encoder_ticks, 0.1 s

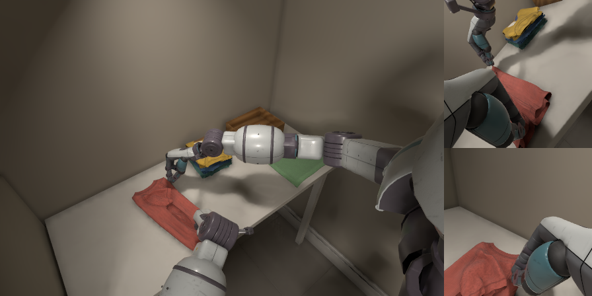R joints 48 46 -46 85 58 -36 31, 796 -262 848, 10 43 -90, 99 1 12, 0, tips 20 51 152, 25 64 155, 9 56 79. L joints 49 21 -71 113 10 -80 39, 526 -128 837, 10 13 -99, -82 57 -1, 0, tips 19 -49 153, 26 -62 154, 9 -56 78. Torso joints 539. Base. Camera 192 223 1701, 43 -60 -68, -82 -57 -2
2599,2573,1527,3010,2708,1642,2398,0,20,51,152,25,64,155,9,56,79,2604,2282,1243,3338,2159,1134,2489,0,19,-49,153,26,-62,154,9,-56,78,539,0,0,2048

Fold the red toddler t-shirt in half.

2597,2579,1544,3024,2712,1630,2432,0,24,70,144,29,44,146,9,57,77,2612,2279,1251,3351,2171,1113,2485,0,24,-73,143,31,-36,142,9,-56,78,539,0,0,2048
